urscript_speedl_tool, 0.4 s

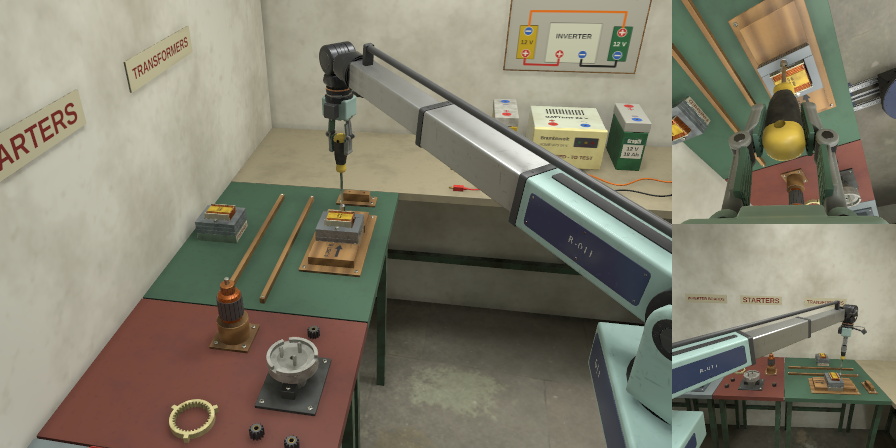R -7 621 1419, 0 100 0, 84 0 -55, 33. Base. Camera 890, -2 51 86, 100 3 0

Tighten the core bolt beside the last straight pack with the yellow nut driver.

speedl(in_tool([-0.001, -0.002, 0.001, 0.00, 0.00, 2.09]), a=5)
rq_move(254)
set_base([0.000, 0.000, 0.000])
